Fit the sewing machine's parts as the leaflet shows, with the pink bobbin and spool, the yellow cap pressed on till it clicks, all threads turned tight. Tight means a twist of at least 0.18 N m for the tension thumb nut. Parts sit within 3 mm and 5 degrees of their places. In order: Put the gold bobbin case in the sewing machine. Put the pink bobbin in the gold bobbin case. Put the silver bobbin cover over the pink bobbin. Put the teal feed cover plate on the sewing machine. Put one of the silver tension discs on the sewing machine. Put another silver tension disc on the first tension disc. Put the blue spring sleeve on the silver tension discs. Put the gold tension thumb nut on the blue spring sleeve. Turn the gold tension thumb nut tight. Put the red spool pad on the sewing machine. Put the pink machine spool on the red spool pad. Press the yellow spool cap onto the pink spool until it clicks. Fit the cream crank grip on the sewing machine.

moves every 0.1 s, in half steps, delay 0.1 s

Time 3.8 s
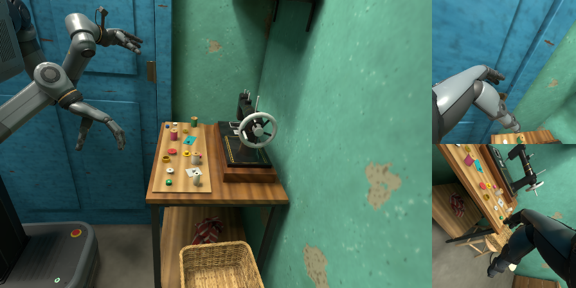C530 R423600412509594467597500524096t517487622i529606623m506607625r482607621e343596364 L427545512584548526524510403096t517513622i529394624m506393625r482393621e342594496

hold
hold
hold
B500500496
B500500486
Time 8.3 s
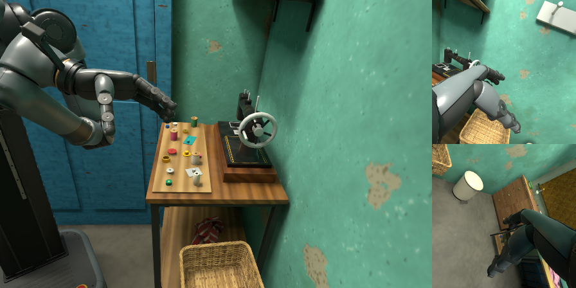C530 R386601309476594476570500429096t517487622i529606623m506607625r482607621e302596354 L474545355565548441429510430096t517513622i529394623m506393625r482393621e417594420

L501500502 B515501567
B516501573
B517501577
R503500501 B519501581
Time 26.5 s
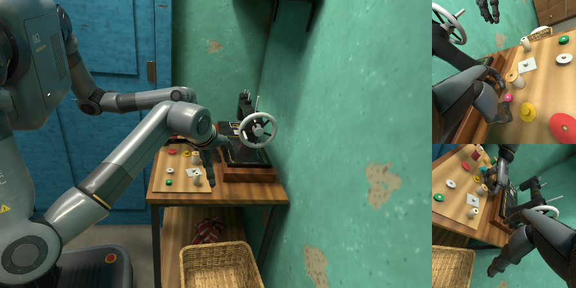C530 R512601393533594492525500597096t517487622i529606623m506607625r482607621e435587315 L498626456503600497424504565018t517477607i526430609m506456575r487460567e393591474

L501500502500500500500
hold
hold
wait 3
L500512500t501499500i500501500
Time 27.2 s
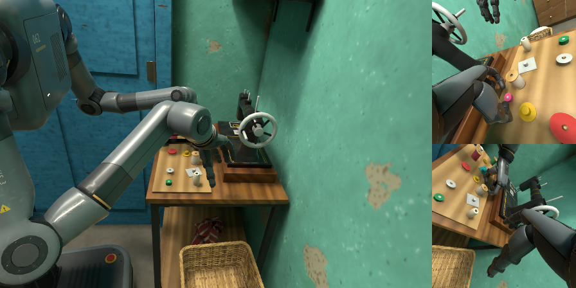C530 R512601393533594492525500597096t517487622i529606623m506607625r482607621e435587315 L498626457502600497424504565018t517477607i526430609m506456575r487460567e393591474

L501522502t501497500i500503499m500500498r500500498
L501518502t500495500i499505500m500501500r500501500
Li500505500
Li500504500m500500501r500500501
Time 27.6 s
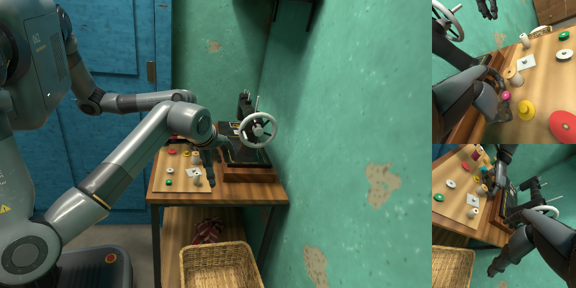C530 R512601393533594492525500597096t517487622i529606623m506607625r482607621e435587315 L498630457502600497424504565013t517474607i526433609m506456574r487460566e393591474

Li500505500
Lt500499500i499505500
Lt500498500i499505500
Lt500497500i499505500
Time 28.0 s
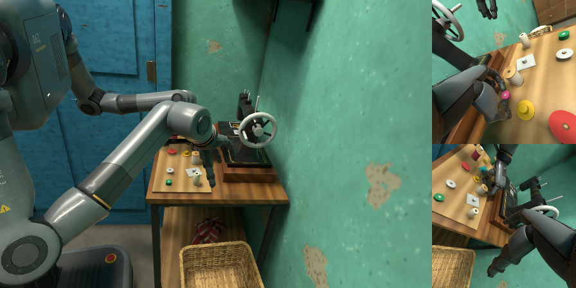C530 R512601393533594492525500597096t517487622i529606623m506607625r482607621e435587315 L498630457502600497424504565008t517472608i525439609m506456575r487460567e393591474

Lt500496500i499505500
Lt500500499i500501499
L500502500t501498498i500503497m500500497r500500497
hold
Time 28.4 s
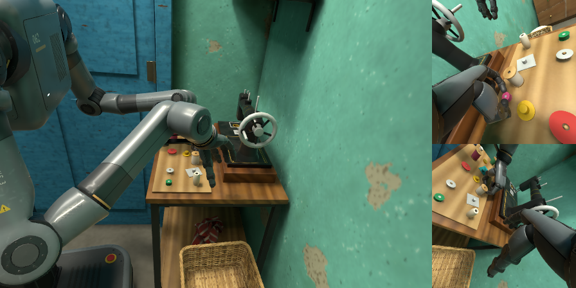C530 R512601393533594492525500597096t517487622i529606623m506607625r482607621e435587315 L498629457503600497424504565007t517471608i525441609m506456575r487460567e393591474

Lt501496499i500504499m500500497r500500497
Lm500500497r500500497
Lm500500497r500500497
L500500500i500504498m500500497
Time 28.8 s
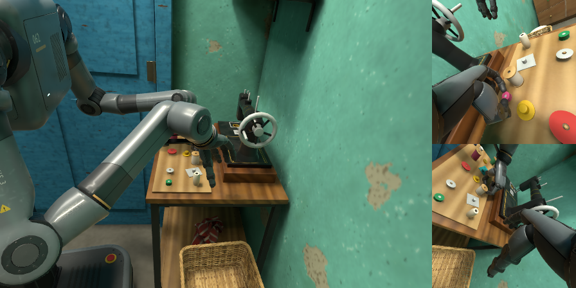C530 R512601393533594492525500597096t517487622i529606623m506607625r482607621e435587315 L498629457503600497424504565006t517471608i525441609m506456571r487460562e393591474

L500494500
L500484500m500500498r500499499
L500474504
L502468514500498500500
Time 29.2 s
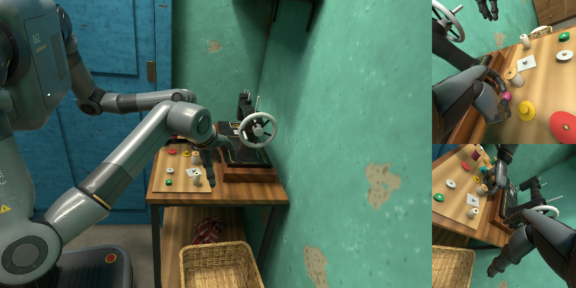C530 R512601393533594492525500597096t517487622i529606623m506607625r482607621e435587315 L498627457502600497424504565006t517471608i525441609m506456568r487459561e393591475

L506466541500492500500
L507468572500486500500
L511470592500482500500e507490523
L512470600500480500500e511488523
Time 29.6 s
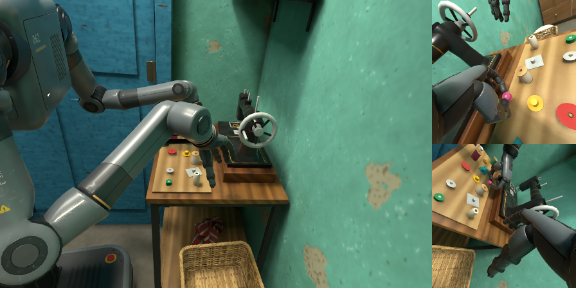C530 R512601393533594492525500597096t517487622i529606623m506607625r482607621e435587315 L499620468503600497419504559006t517471608i525441609m506456567r487459560e394589479

L513472602500480500500e513484527
L515472601500482500500e516482528
L519474597500480500500
L529474595501480502500
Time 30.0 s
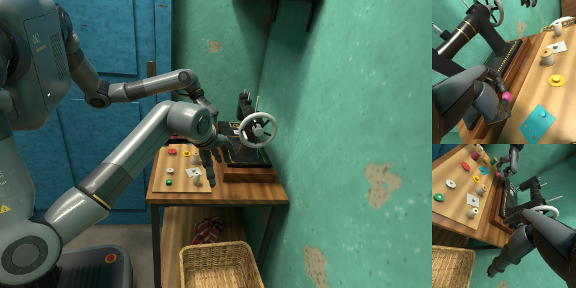C530 R512601393533594492525500597096t517487622i529606623m506607625r482607621e435587315 L502614490503600497412504547006t517471608i525441609m506456567r487459560e398585485

L553480579503478501500
L577486559502476499500
L594492535502478499500
L602496518502480499500
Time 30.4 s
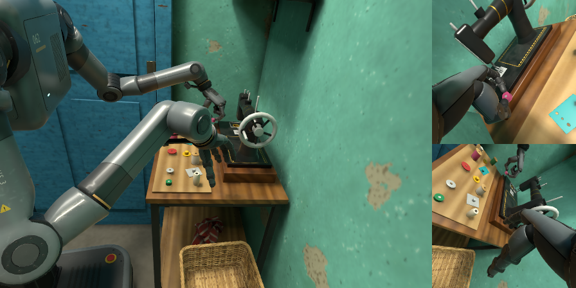C530 R512601393533594492525500597096t517487622i529606623m506607625r482607621e435587315 L515610506503600498405503532006t517471608i525441609m506456567r487459560e412578488

L595498508502482499500
L584502504502484499500
L556516502502490499500
L528526498
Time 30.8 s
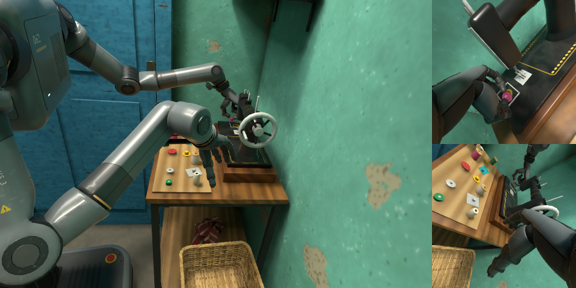C530 R512601393533594492525500597096t517487622i529606623m506607625r482607621e435587315 L534610508503600498402503520006t517471608i525441609m506456567r487459560e428569485

L508522498502498499500
hold
hold
hold
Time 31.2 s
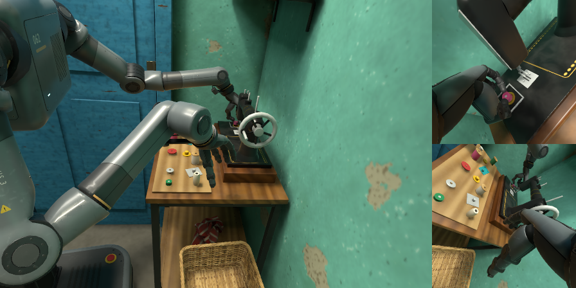C530 R512601393533594492525500597096t517487622i529606623m506607625r482607621e435587315 L536614508503600498402503518006t517471608i525441609m506456567r487459560e429569484

hold
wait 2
L504506500
L507512501
L504512500
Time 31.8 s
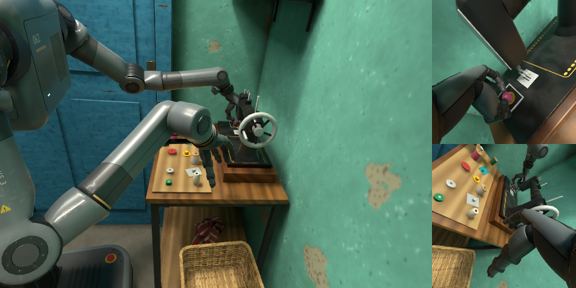C530 R512601393533594492525500597096t517487622i529606623m506607625r482607621e435587315 L536615508503600499402503518006t517471608i525441609m506456567r487459560e430568484

L502510499
L500510500
L500508500
hold
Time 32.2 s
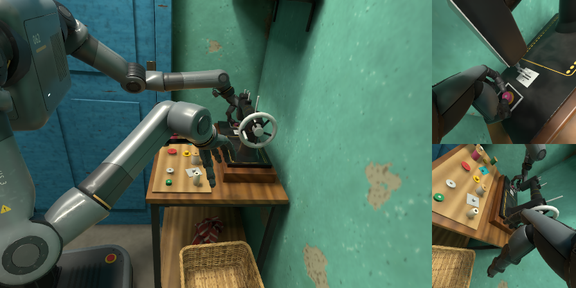C530 R512601393533594492525500597096t517487622i529606623m506607625r482607621e435587315 L537617508503600499402503518006t517471608i525441609m506456567r487459560e430568483

L500502500
hold
hold
hold
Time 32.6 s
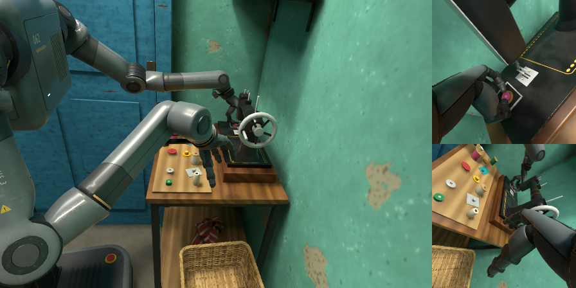C530 R512601393533594492525500597096t517487622i529606623m506607625r482607621e435587315 L537618508503600499402503518006t517471608i525441609m506456567r487459560e430568483

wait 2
Lt500498499i500502499
Lt500501500i500501500
Li500499500
Lt500502500i500498500
Lt500503500i500495500m500500501r500500501
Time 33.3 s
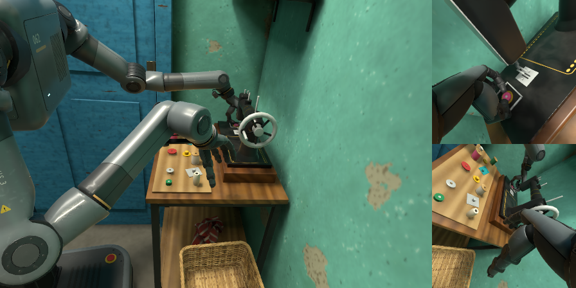C530 R512601393533594492525500597096t517487622i529606623m506607625r482607621e435587315 L537618508503600499402503518008t517472608i525440609m506456567r487459560e430568483

Lt500505500i501491500m500500504r500501503
Lt500503500i501493500m500500505r500501505
Lt500501500m500500505
Li500498500m500500504r500500503
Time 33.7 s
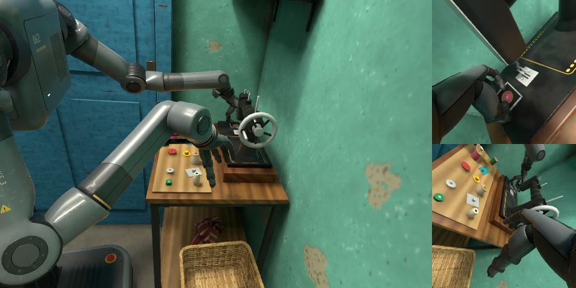C530 R512601393533594492525500597096t517487622i529606623m506607625r482607621e435587315 L537618508503600499402503518015t517476608i526434609m506456572r487460565e430568483

Li500498500r500500502
Lt500499500
Li500498500
hold
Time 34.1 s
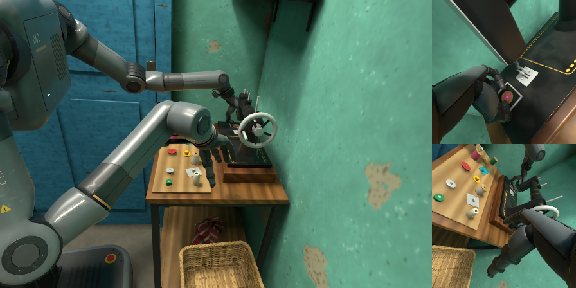C530 R512601393533594492525500597096t517487622i529606623m506607625r482607621e435587315 L537618508503600499402503518015t517475608i526432609m506456575r487460567e430568483

hold
L500474500
L497448499t500499500i500502500
L487430500t500498499
L470430497502500499500t500499500
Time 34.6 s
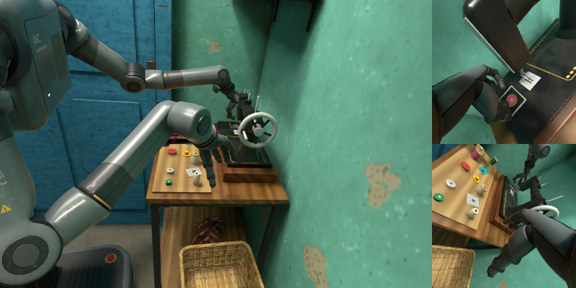C530 R512601393533594492525500597096t517487622i529606623m506607625r482607621e435587315 L536609508503600499402503518014t517474608i526433609m506456575r487460567e428569485

L440448495501498497500t500498500
L412474491503498496500t501497499i500502499m500500497r500500497
L398492486504498498500t500501500i500501500m500500501r500500501
L398502476504498498500t500501500m500500501r500500501
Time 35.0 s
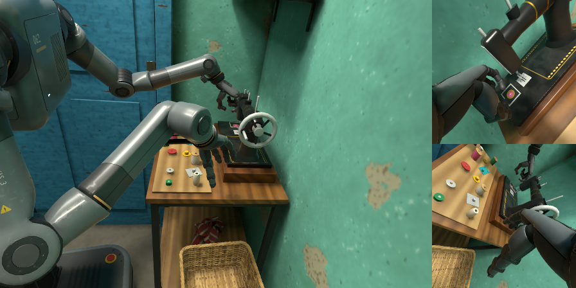C530 R512601393533594492525500597096t517487622i529606623m506607625r482607621e435587315 L519601506506600502402505517010t518472607i526435608m506456573r487460565e412578487

L406512456504498498500i500499501e409550477
L417518437504500498500
L430520423504498498500
L443524412504498498500
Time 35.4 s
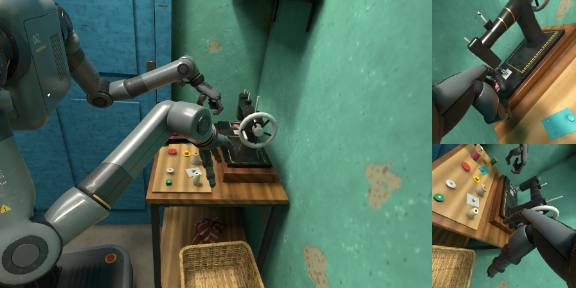C530 R512601393533594492525500597096t517487622i529606623m506607625r482607621e435587315 L501604494508600505402507516012t517473607i526434609m506456575r487460567e393588481

L455526404
L463526403504500498500
L473526400504498498500
L480526397504498498500
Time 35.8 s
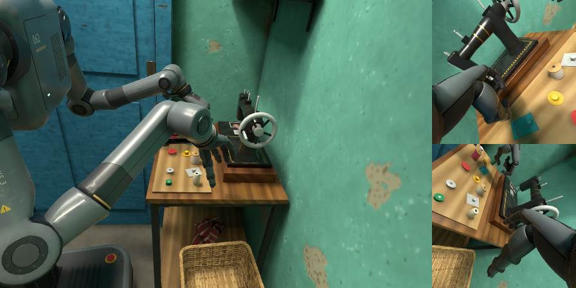C530 R512601393533594492525500597096t517487622i529606623m506607625r482607621e435587315 L493609473510599508401508515012t517473607i526434609m506456575r487460567e382593470

L487526398504498498500
L495526396504500498500
L502528397504500498500e500506476
L509528398505498497500e511502486
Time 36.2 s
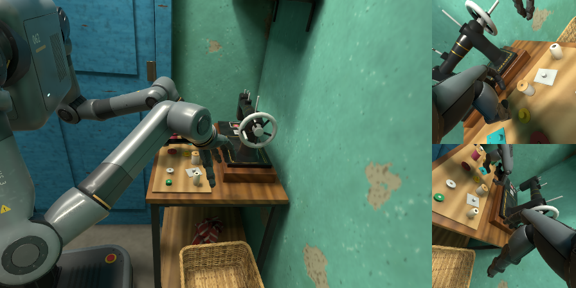C530 R512601393533594492525500597096t517487622i529606623m506607625r482607621e435587315 L492615451511599511401509514012t517473607i526434609m506456575r487460567e380595462

L511528402505498497500e521500497
L510528409e523502492
L507536439501500497500e513500500
L503540470e502500504
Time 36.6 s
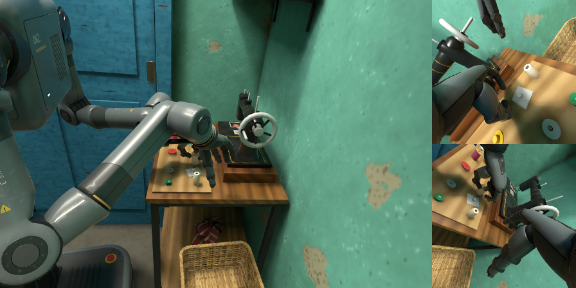C530 R512601393533594492525500597096t517487622i529606623m506607625r482607621e435587315 L495622433512598514401510513012t517473607i526434609m506456575r487460567e384596460

L501528493
hold
hold
hold
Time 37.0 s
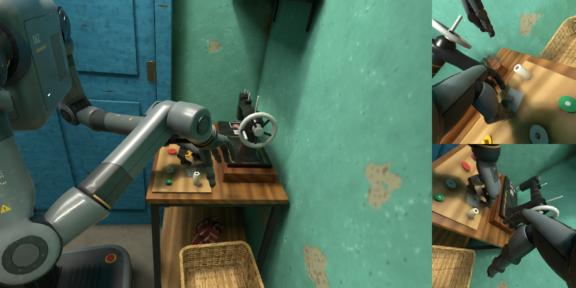C530 R512601393533594492525500597096t517487622i529606623m506607625r482607621e435587315 L495625432512598514401511513012t517473607i526434609m506456575r487460567e384596461

hold
hold
hold
L498510501t500499500i500501500
L496522502t500497500i500503499m500500498r500500498
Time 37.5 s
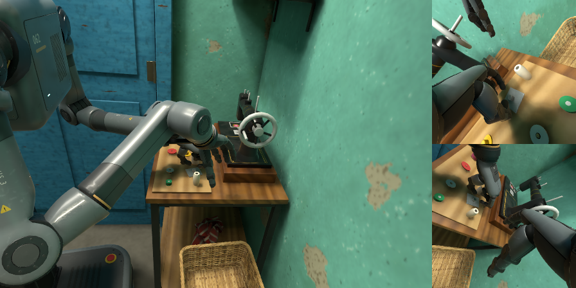C530 R512601393533594492525500597096t517487622i529606623m506607625r482607621e435587315 L495626432513598514401511513012t517473607i526434609m506456575r487460567e383596461

L496524502t500499500i500501500m500501500r500500499
L499520503t500498499i500503499m500500499r500500499
L500512500t500499500i500501500m500500501r500500501
hold
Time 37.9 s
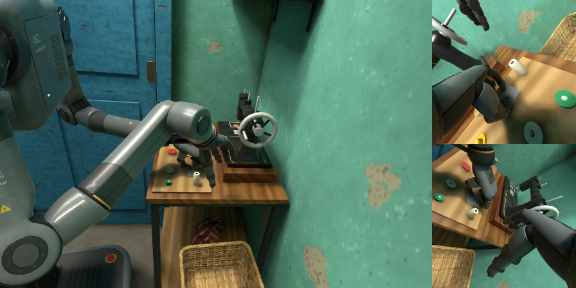C530 R512601393533594492525500597096t517487622i529606623m506607625r482607621e435587315 L494630432512598514401511513008t517471607i525437608m506456574r487460566e382596461

Lt500498499i500503499m500500498r500500498
Lt500501500i500501500m500500501r500500501
Lt500498499i500503499m500500499r500500499
Lt500497501i500503501m500500501r500500501
Li500504501m500500501r500500501
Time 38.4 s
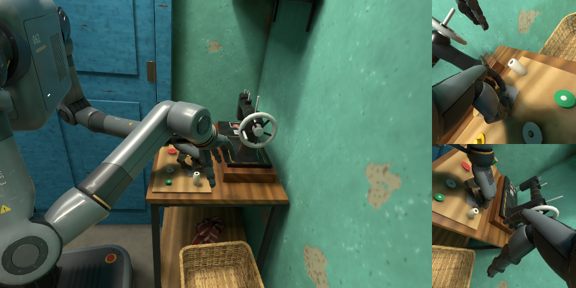C530 R512601393533594492525500597096t517487622i529606623m506607625r482607621e435587315 L494630432512598514401511513006t517470607i525439608m506456574r487460566e382596461

Lt500497501i500504501m500500501r500500501
Lt500497500i500505500
Lt500501500i500501500
Lt500499499i500502499m500500499r500500499
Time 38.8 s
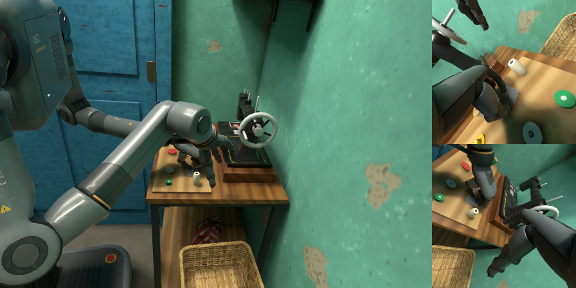C530 R512601393533594492525500597096t517487622i529606623m506607625r482607621e435587315 L494630432513598514401511513001t517467608i525443609m506456575r487460567e382596461

Lt501497498i500503498m500500497r500500497
hold
Lt501496498i500504498m500500497r500500497
Lm500500497r500500497
Lm500500497r500500497
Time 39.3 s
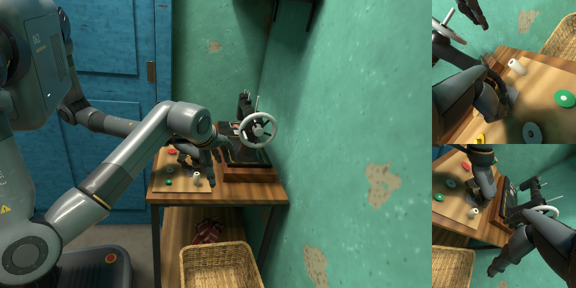C530 R512601393533594492525500597096t517487622i529606623m506607625r482607621e435587315 L494630432512598514401511513000t517467607i525444609m506456571r487460563e382596461

Lm500500497r500500497
L500492500
L500484500m500500497r500499498
L501472502
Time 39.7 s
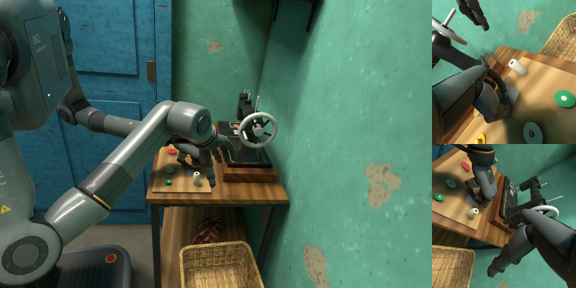C530 R512601393533594492525500597096t517487622i529606623m506607625r482607621e435587315 L494629432512598514401511513000t517467607i525444609m506456568r487460560e382596461

L502462504
L503452512m500499498r500499499
L506442526500502500500
L512440549501506502500
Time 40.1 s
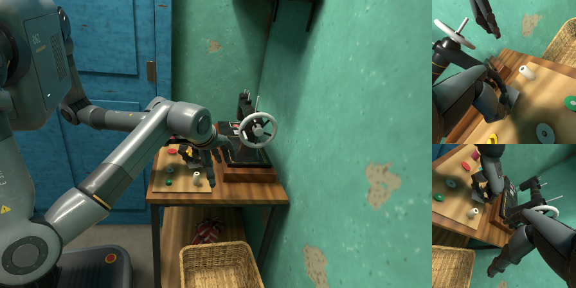C530 R512601393533594492525500597096t517487622i529606623m506607625r482607621e435587315 L495619435513598514402511514001t517467607i525444609m506455565r487458558e384595462

L519442573501508502500
L523442586500508500500
L522444589500508500500
L523448591500510500500
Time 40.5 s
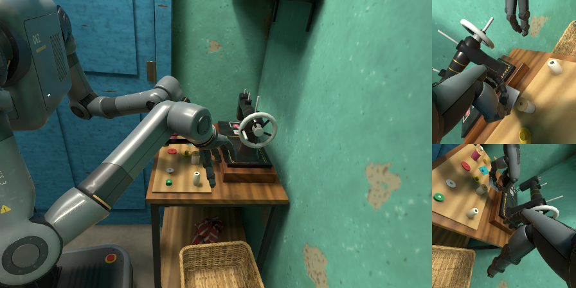C530 R512601393533594492525500597096t517487622i529606623m506607625r482607621e435587315 L499607452513598513403510520001t517467607i525444609m506455565r487458558e389592472

L525456594500510500500
L527470598500510500500
L527482603500510500500
L527496603500510500500
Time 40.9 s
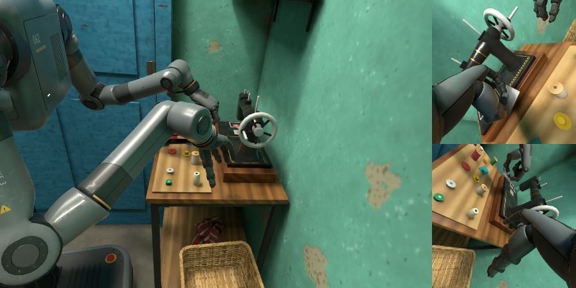C530 R512601393533594492525500597096t517487622i529606623m506607625r482607621e435587315 L505599473514598512404510528001t517467607i525444609m506455565r487458558e393587483

L527510603500508500500
L527522600500508500500
L528532597500510500500
L537534591499510498500
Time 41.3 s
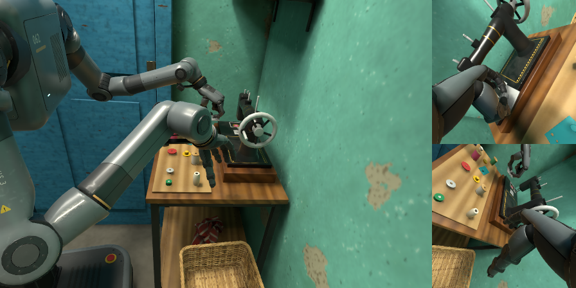C530 R512601393533594492525500597096t517487622i529606623m506607625r482607621e435587315 L511604494514598511407510534001t517467607i525444609m506455565r487458558e397581491

L549532585499510498500
L568526565500510500500
L586516546502510499500
L588508522502508499500
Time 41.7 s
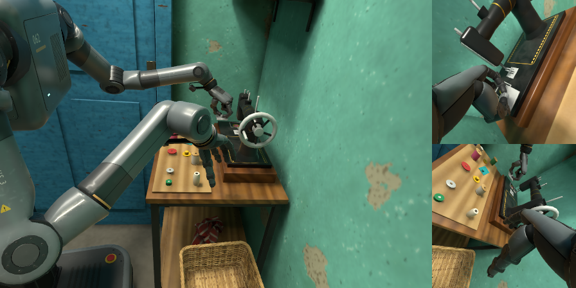C530 R512601393533594492525500597096t517487622i529606623m506607625r482607621e435587315 L522609508515598509409510540001t517467607i525444609m506455565r487458558e406575495

L579504507502506499500
L550514489
L524522484502502499500
L507518486
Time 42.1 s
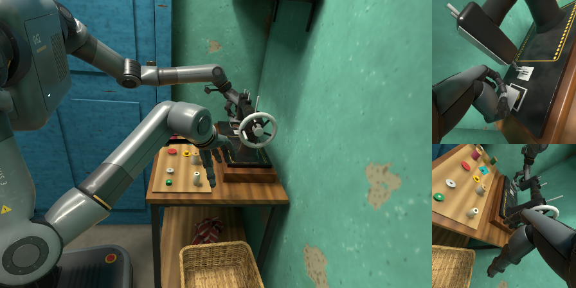C530 R512601393533594492525500597096t517487622i529606623m506607625r482607621e435587315 L536613509516598509411510544001t517467607i525444609m506455565r487458558e424567491

L502504495
hold
hold
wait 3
L503506496500496500500
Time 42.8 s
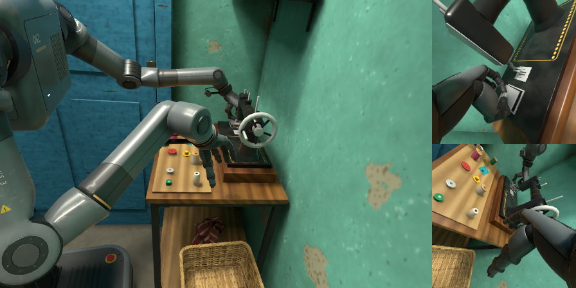C530 R512601393533594492525500597096t517487622i529606623m506607625r482607621e435587315 L536613509516598509411511544001t517467607i525444609m506455565r487458558e424568491

L506512495498494501500
L505514496
L503510496500498500500
L500508500
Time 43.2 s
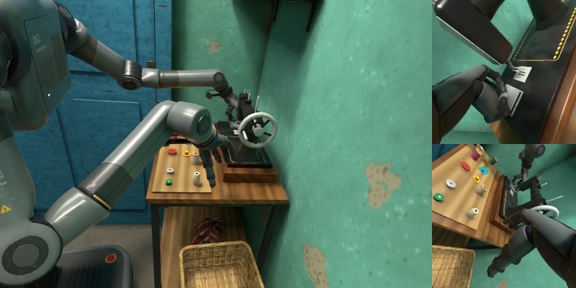C530 R512601393533594492525500597096t517487622i529606623m506607625r482607621e435587315 L537616508516598509410511542001t517467607i525444609m506455565r487458558e425568490

L498506501
L495506504
L491506509
L493506508
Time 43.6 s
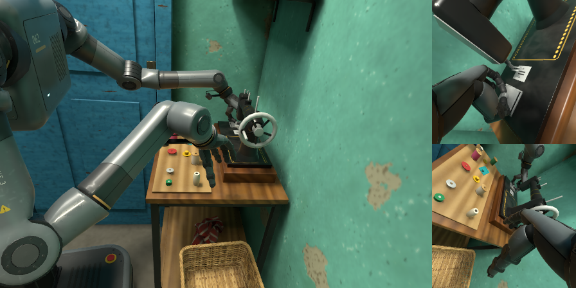C530 R512601393533594492525500597096t517487622i529606623m506607625r482607621e435587315 L537617509516598509410510541001t517467607i525444609m506455565r487458558e424568490

L499502503
L501500497
L503500496t500498500i500503499
Lt500499500i500501500
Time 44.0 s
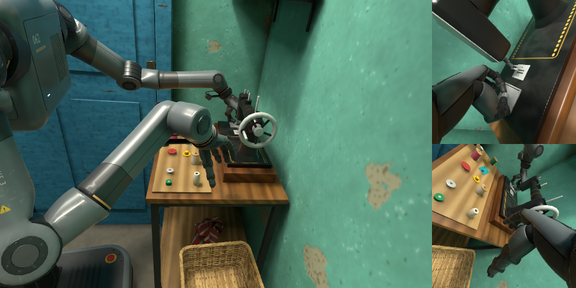C530 R512601393533594492525500597096t517487622i529606623m506607625r482607621e435587315 L537617508516598509410510541001t517467607i525444609m506455565r487458558e425568489

Lt500501500i500499500
Li500498500
Lt500502500i500498500
Lt500503500i500497500
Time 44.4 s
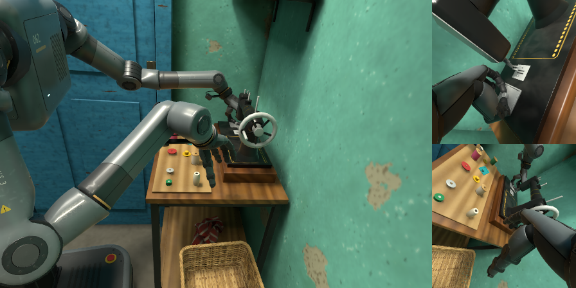C530 R512601393533594492525500597096t517487622i529606623m506607625r482607621e435587315 L537617508516598509410510541003t517468607i525442609m506455565r487458558e425568489

Lt500504500i500496500
Lt500502500i500496500m500501503r500501502
Li500497500m500500506r500501505
Li500498500m500501507r500501505
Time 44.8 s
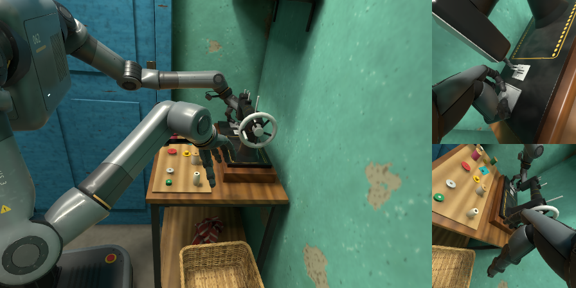C530 R512601393533594492525500597096t517487622i529606623m506607625r482607621e435587315 L537617508516598509410510541008t517471607i525438609m506456566r487459559e425568489

Lt500500501m500500506r500501505
Lm500500504r500501504
Lm500500503
hold
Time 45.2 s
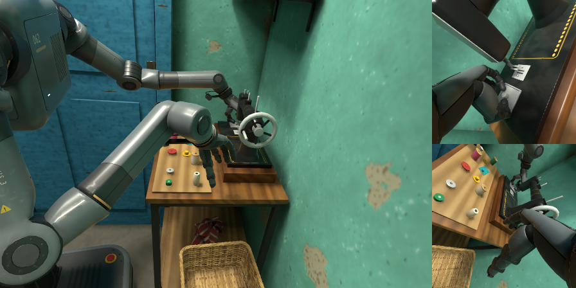C530 R512601393533594492525500597096t517487622i529606623m506607625r482607621e435587315 L537617508516598509410510541009t517471608i525436609m506456574r487460566e425568489

hold
L502476499500498500500
L504456498497492499500
L506456499494480496500
L506468499493470494500
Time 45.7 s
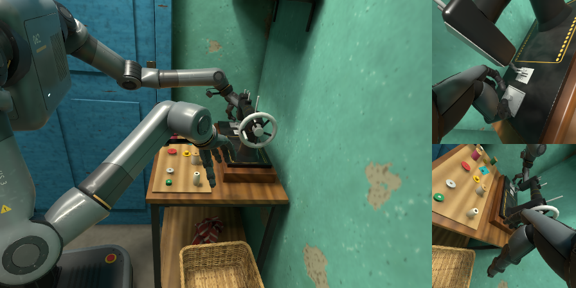C530 R512601393533594492525500597096t517487622i529606623m506607625r482607621e435587315 L538612508516598509409511539008t517471608i525436609m506456575r487460566e424568490

L506476499492464493500
L504480498490464494500
L494486496490464494500
L484492494492462493500
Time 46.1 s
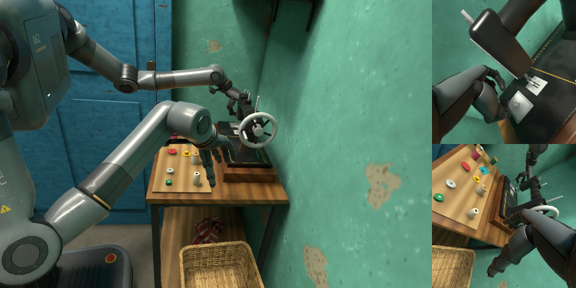C530 R512601393533594492525500597096t517487622i529606623m506607625r482607621e435587315 L539606508518598506402518511008t517471608i525436609m506456575r487460566e420573487

L480498496492462493500
L483500497490464494500
L485504496490464494500
L483504497490464494500
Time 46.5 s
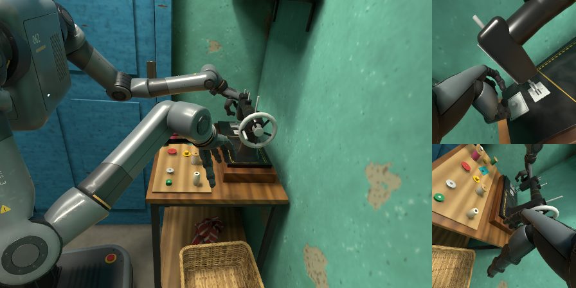C530 R512601393533594492525500597096t517487622i529606623m506607625r482607621e435587315 L535605507522597505404523483008t517471608i525436609m506456575r487460566e415580482

L480504496492462493500
L479504497492462493500
L478506495490464494500
L476508496490464494500
